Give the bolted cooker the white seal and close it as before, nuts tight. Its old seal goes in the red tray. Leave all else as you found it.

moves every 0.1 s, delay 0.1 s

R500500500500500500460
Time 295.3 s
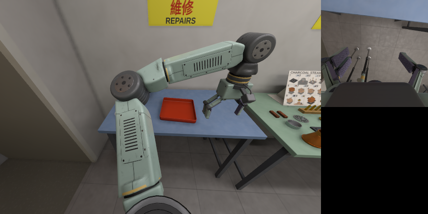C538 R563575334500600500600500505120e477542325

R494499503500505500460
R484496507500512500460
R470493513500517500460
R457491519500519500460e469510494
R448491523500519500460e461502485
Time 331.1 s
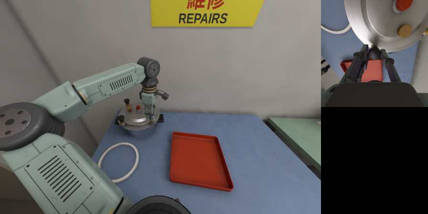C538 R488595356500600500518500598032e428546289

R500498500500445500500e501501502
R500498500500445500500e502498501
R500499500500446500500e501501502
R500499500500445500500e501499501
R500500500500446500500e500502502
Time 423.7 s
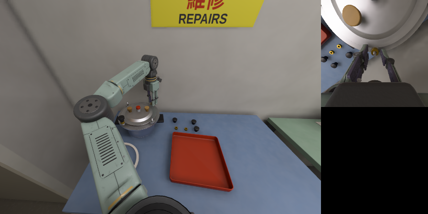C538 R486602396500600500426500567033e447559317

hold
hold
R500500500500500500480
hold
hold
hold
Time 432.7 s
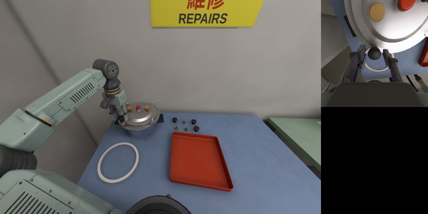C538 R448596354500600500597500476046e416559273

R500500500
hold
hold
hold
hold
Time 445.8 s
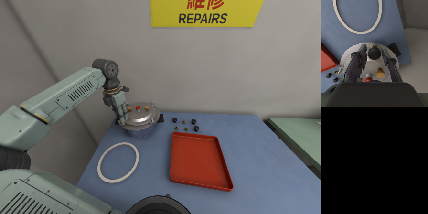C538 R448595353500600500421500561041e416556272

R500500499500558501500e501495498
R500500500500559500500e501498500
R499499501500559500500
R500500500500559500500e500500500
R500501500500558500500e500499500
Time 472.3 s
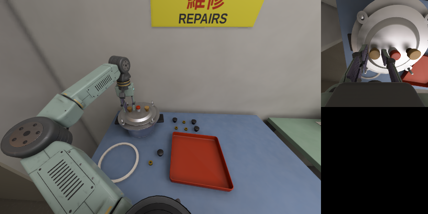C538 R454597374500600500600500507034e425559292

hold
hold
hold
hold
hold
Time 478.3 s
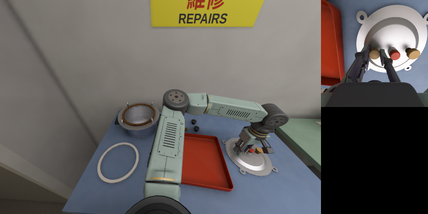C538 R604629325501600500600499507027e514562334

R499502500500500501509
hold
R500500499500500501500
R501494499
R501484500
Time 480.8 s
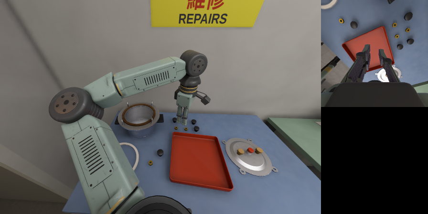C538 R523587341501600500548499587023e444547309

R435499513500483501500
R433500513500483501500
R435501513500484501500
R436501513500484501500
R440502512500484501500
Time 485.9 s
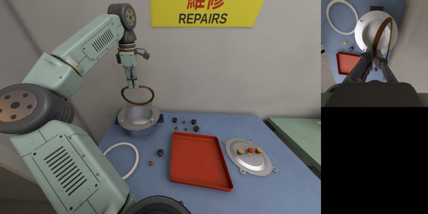C538 R468556369499600506493494600008e436537293

R527490484505498500500
R537494478
R543498474502499499500
R548500472502499498500
R550500470501499498500
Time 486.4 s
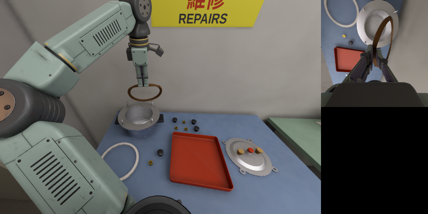C538 R483551361497599514491486599008e436532288

R551500470500499497500e507499508
R551501469500499497500e508500512
R549504470499499497500e511499513
R550507469496499498500e515502521
R549513469493499498500e519503525
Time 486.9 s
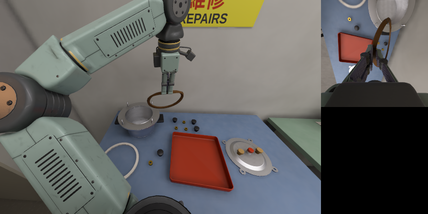C538 R509552345501599515488485598008e440530291

R546519470490499500500e521506529
R542525471491498501500e522508530
R541529471492499501500e521508527
R539532472495499500500e520514528
R537533473498499500500e520513525
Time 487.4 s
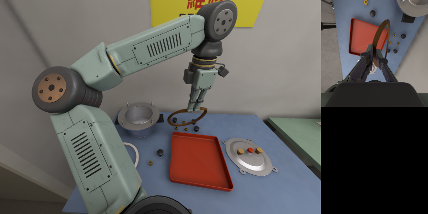C538 R532563329500600502486498599008e451532305

R531532479500499500500e517512520
R525532483500499499500e515517521
R516529489500499499500e509519518
R508526495
R502518498
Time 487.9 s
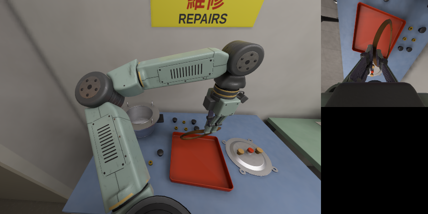C538 R547579319499600500484500599008e460540316

R500511499
hold
R500501501
hold
hold
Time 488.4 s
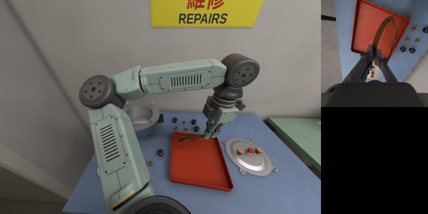C538 R548585318500600500484500599008e459542317

hold
hold
hold
hold
hold
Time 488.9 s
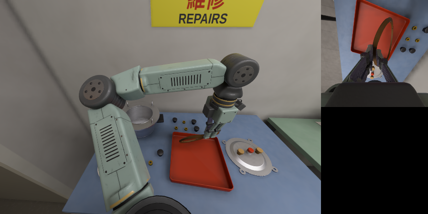C538 R548585319500600500484500599008e459542317

hold
hold
R500508500
R500517500
R500525499
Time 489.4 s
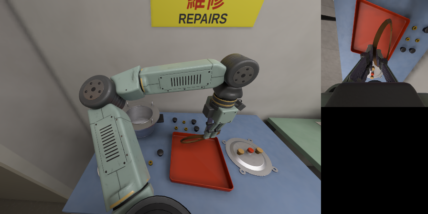C538 R548585319500600500484500599008e459543318

R500528497
R501528491
R503527485
R504527478
R504530473
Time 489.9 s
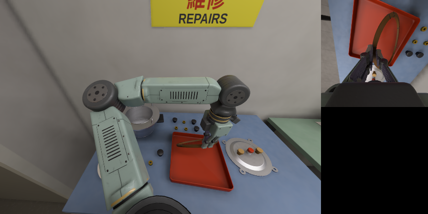C538 R548600315500600500484500599008e459547319

R504532473
R504535474
R503537479
R503539483
R502536490
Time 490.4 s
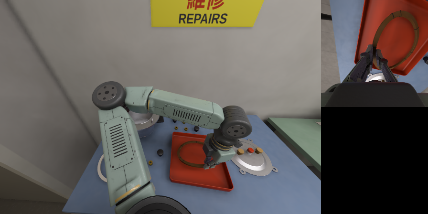C538 R550617302499600500484499599008e463550323

R501533494
R500526497
R500519499
R500511500
R500506500
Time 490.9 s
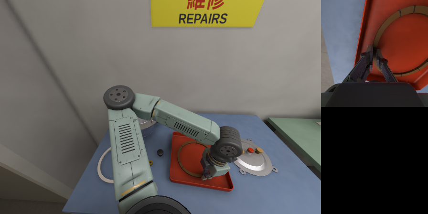C538 R551633299500600500484500599008e466555326

R500503500
hold
hold
R500501500500500500509
Re500504501
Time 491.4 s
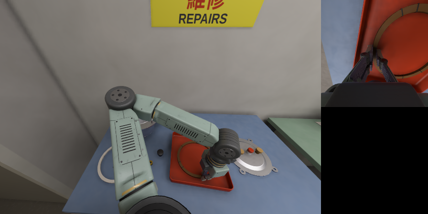C538 R551634299500600500484500599008e467556327

hold
hold
R500495501
R500485501
R499471501500500500506
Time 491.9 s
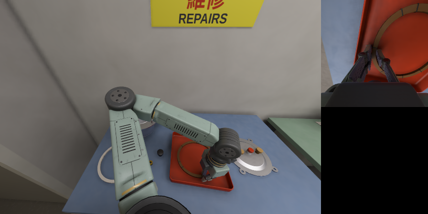C538 R551633299500600500484500599016e466556327

R497459502500501500500
R493455506500503500500
R485458512500504500500
R475470519499504500500
R464481527499504500500
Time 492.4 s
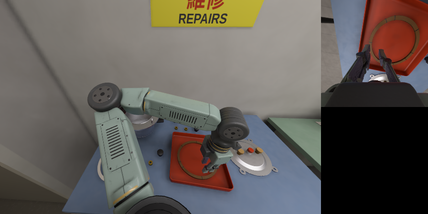C538 R546613303500600501488499599023e459550321

R455491532500505501500
R447497532500505501500
R441499529500505501500e449530463
R437500524500504500500e451528455
R437500516500504501500e455508444
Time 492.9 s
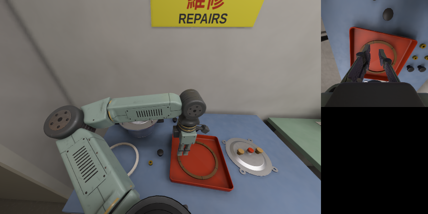C538 R521609317501600500496500600023e435560306

R435500510501505501500e460502437
R435500503501505501500e466498432
R434501498500505501500e472494427
R434501491500504501500e478494423
R437500485500504501500e486496425
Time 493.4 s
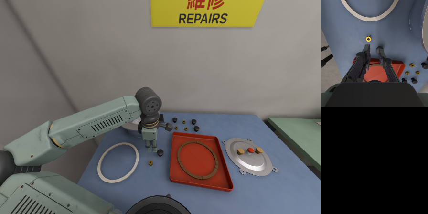C538 R487610320501600500505500600023e415563273

R439499480500505501500e492499425
R439500474500505501500e499499422
R443500468500505501500e506499423
R446501463500504501500e513499424
R453503464500505501500e517500433
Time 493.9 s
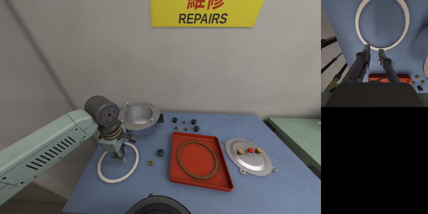C538 R457610307500600500513499599023e412563233

R463507470499505501500e514507450
R475511479499504501500e510510468
R485513487499503500500e505513482
R494511494e502508493
R498508499
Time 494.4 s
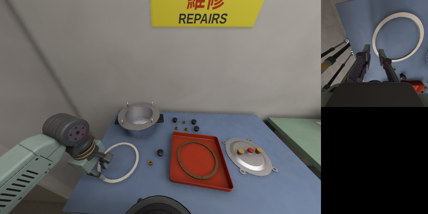C538 R442614295501600500520500598023e418567209

R499505500500500501500
R500502500
hold
hold
R500508501
R500518501
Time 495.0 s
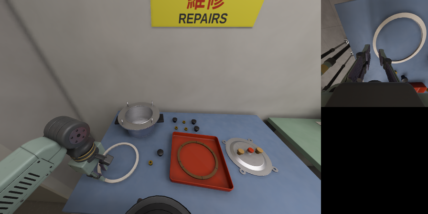C538 R442616295500600500520500598023e418569209

R500526500
R500529500
R500529500
R500527500
R500520500
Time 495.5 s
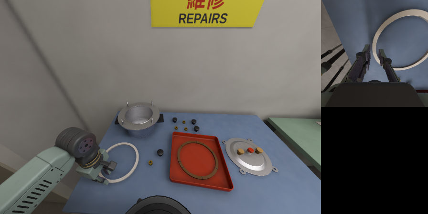C538 R442628295500600500520500598023e418575208

R500513500
R500508500
R500505500
hold
R500501500
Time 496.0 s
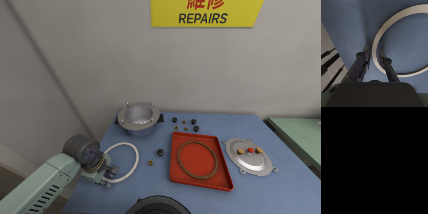C538 R442635295500600500520500598023e418578208

R500500500500500500484
hold
hold
hold
hold
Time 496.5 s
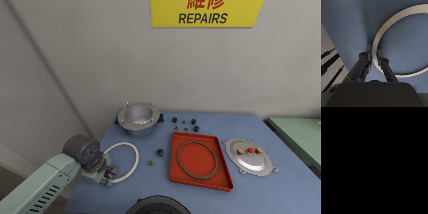C538 R442635295500600500520500598009e418578208

hold
hold
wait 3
R500493501
R500484502
R501474503
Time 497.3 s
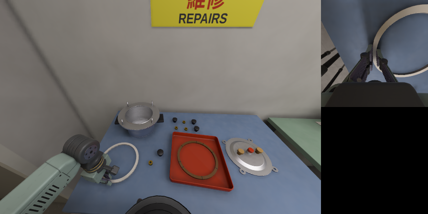C538 R442635295500600500520500598008e417578208

R501467505
R502459510
R503455516
R505453523
R506452528
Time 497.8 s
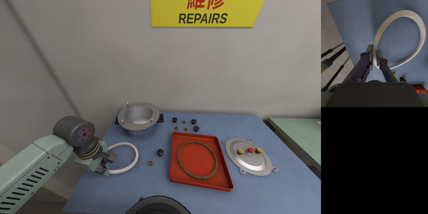C538 R442619298500600500520500598008e416568214

R506453530
R506454528
R506455523500499500500
R508456515500498500500
R514457511501497500500e509471516
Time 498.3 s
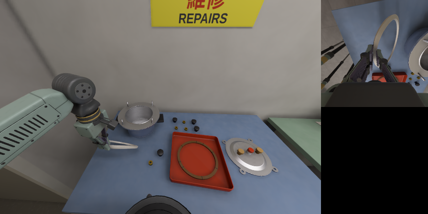C538 R445592313500600500519500598008e415553231

R521458510501496500500e507477523
R529457511500496500500e504484532
R533458511500496500500e501493542
R533459512501496500500e501498548
R532460514502496501500e505495547
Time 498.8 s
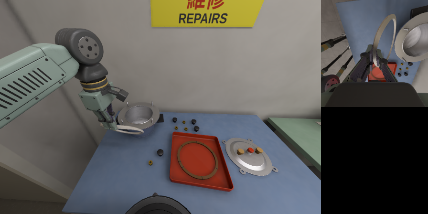C538 R457570319500600500513500599008e418543245

R527466519506496502500e508493539
R522471524511496502500e509490528
R514479528510496501500e508494524
R508486533507496500500
R502494540503496499500e511491521
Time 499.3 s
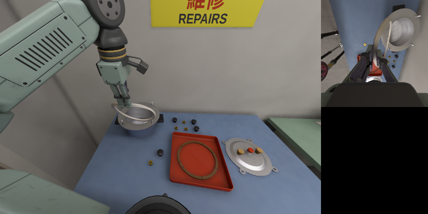C538 R470554327497599510507490599008e421540264

R497498545501496499500e512490523
R494500549500496499500e514493529
R494501553499496498500
R494502554499496498500
R495503550499496499500
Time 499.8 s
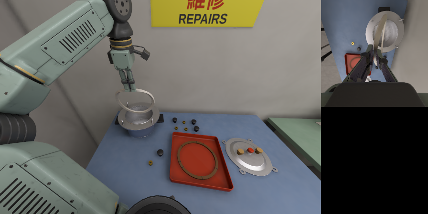C538 R469551353499599512498488599008e429536279

R495506542499497500500
R496510534498498500500
R497512522497499500500
R498513513496499500500
R498511505497500500500
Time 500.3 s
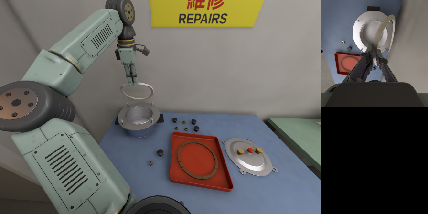C538 R467555372500600507493493600008e438536294

R499508502498500500500
R499504500
R500502500
R500501500500500500500
hold
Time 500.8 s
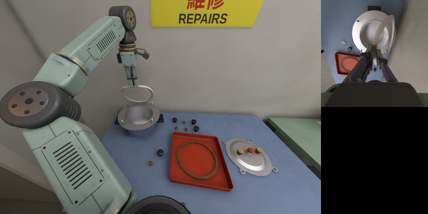C538 R467558374500600503493497600008e438538296

hold
hold
hold
hold
hold
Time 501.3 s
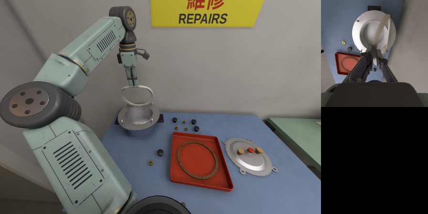C538 R467558374500600503493497600008e438538297

hold
hold
hold
hold
hold
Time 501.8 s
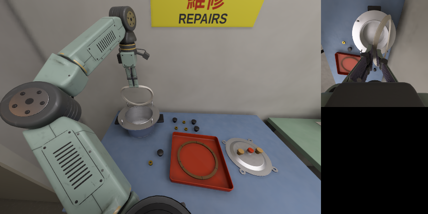C538 R467558374500600503493497600008e438538297

hold
hold
hold
hold
hold
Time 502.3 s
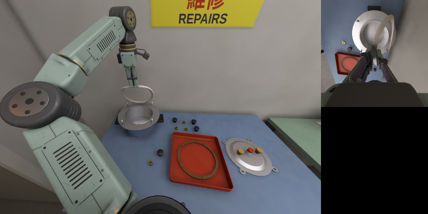C538 R467558374500600503493497600008e438538297

hold
hold
hold
hold
hold
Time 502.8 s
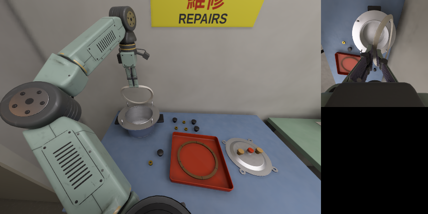C538 R467558374500600503493497600008e438538297

hold
hold
hold
hold
hold
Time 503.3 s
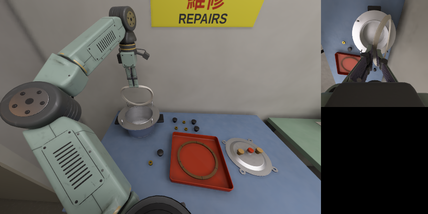C538 R467558374500600503493497600008e438538297

hold
hold
hold
hold
hold
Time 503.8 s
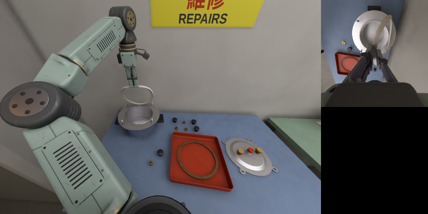C538 R467558374500600503493497600008e438538297

hold
hold
hold
hold
hold
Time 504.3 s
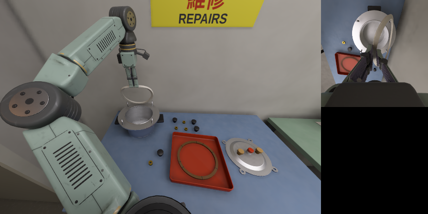C538 R467558374500600503493497600008e438538297

hold
hold
R500506499498500500500
R500514499497500500500
R500520498
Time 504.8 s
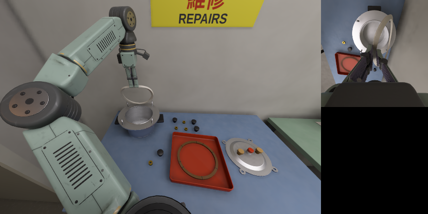C538 R467559374500600502493498600008e438538297

R500522496
R500520491
R501519486
R501518481
R501519479
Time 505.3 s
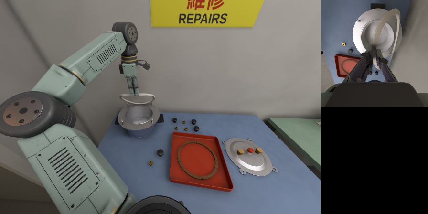C538 R467570370499600500493500600007e433543294

R501521479
R502522479499500499500
R502524481
R501525482
R500527485
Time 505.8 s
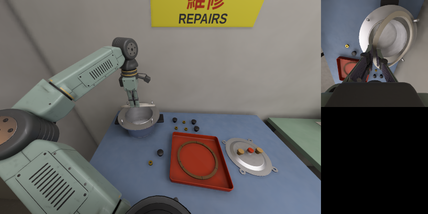C538 R468581360500600500493500600008e425548286

R500527487
R501528490
R501528491
R501526494
R500524496
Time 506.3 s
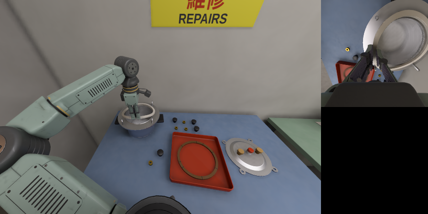C538 R468595353500600500493500600007e420556280

R500519497
R500515497
R500510498
R500507499
hold
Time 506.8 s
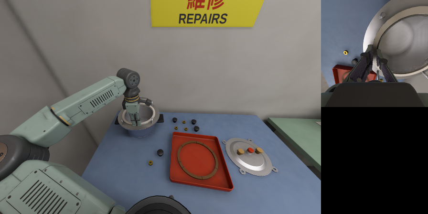C538 R468605351500600500493500600007e418560279

hold
R500500500500500500509
hold
hold
hold
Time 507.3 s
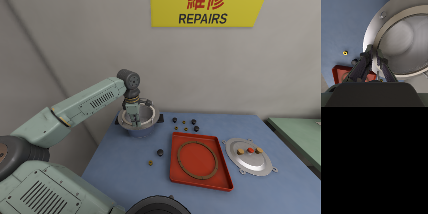C538 R468605351500600500493500600012e418561279

R500499500
R500490500
R501480500500501500520
R508475499500505500500
R517475497500510500500
